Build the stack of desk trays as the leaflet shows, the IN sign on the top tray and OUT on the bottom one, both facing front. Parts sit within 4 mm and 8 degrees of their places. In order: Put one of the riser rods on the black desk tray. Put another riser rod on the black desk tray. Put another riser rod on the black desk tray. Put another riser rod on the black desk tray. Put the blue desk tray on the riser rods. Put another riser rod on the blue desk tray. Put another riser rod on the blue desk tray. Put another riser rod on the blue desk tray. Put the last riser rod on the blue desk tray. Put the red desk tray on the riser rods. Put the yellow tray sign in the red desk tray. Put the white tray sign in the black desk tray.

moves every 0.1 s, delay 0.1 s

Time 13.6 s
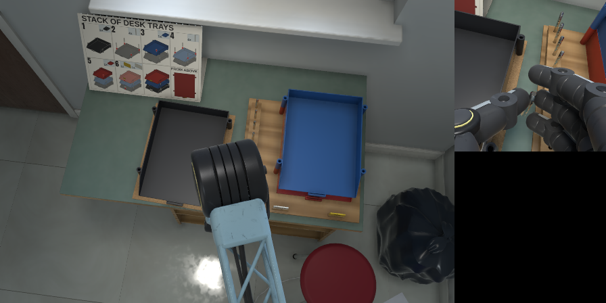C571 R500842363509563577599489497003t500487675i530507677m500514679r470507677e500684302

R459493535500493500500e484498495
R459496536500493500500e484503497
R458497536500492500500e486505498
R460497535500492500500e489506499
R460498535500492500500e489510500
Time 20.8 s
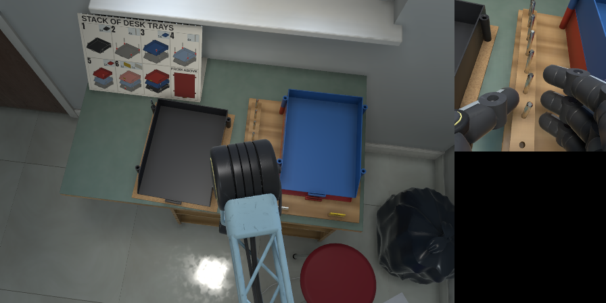C571 R517854361517563576599488488022t500476676i530522678m500522678r470522678e507695307

R500518500t500501500m500498500
R500517500t500503500
R500511499t500499500
hold
Rt500499500
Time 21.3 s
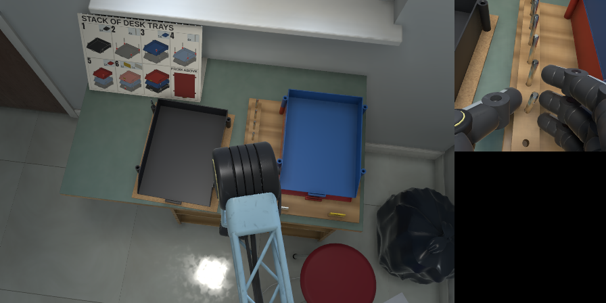C571 R516861361516563576599489488018t500478676i530520678m500520678r470520678e508702308

Rt500502500i500499500m500499500r500499500
Rt500505500i500495500m500496500r500495500
Rm500496500
Rt500504500i500495500m500496500r500495500
Rt500504500i500495500m500496500r500495500
Rt500504500i500495500m500496500r500495500
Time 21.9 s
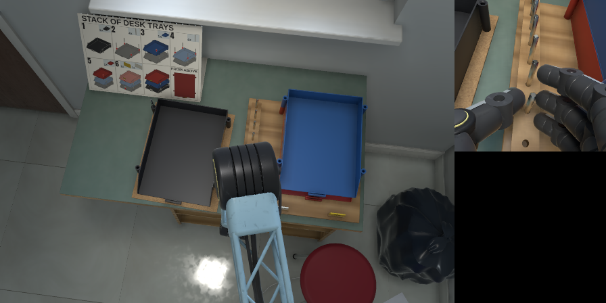C571 R517861361516563576599489488009t500483676i530515678m500516678r470515678e508702309

Rt500504500i500495500m500496500r500495500
Rt500502500i500495500m500499500r500495500
Rt500501500i500498500r500498500
Rt500503499m500498499
Rt500506498i500499499m500496499r500499499
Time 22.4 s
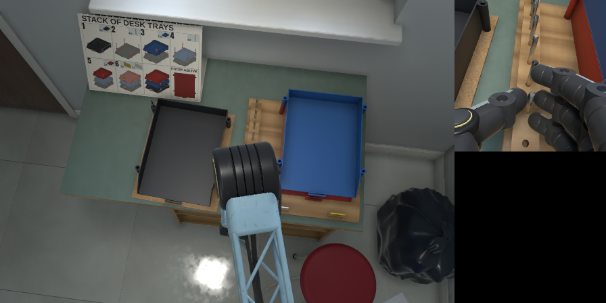C571 R517861361516563576599489488005t500485676i530509678m500514678r470509678e508702308

Rt500507497i500498498m500495498r500498498
hold
Rt500506498i500498500m500493498r500498500
R500498500i500499500r500499500
R500491500
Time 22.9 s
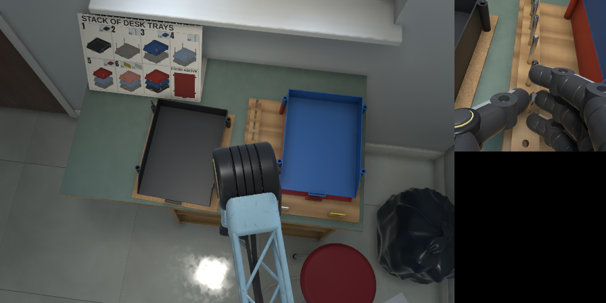C571 R517861361516563576599489488003t500488675i530507677m500515679r470507677e508702309

R500483500m500491497
R499475500e497475494
R495471500
R483472501500497500500
R469475502500494500500
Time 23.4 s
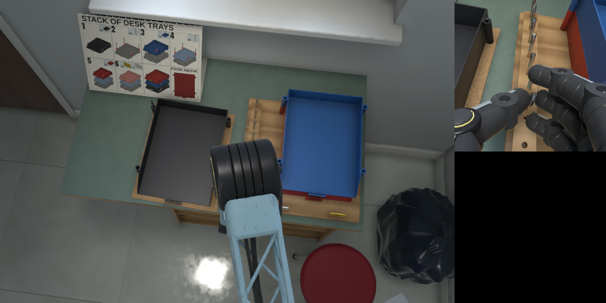C571 R515850361516563576599489488003t500488675i530506676m500515679r470506676e507693306

R457478503500491500500
R449479503500490500500e478481489
R444485502500489500500e474484489
R442489503500488500500e475491490
R442495503500488500500e477496492
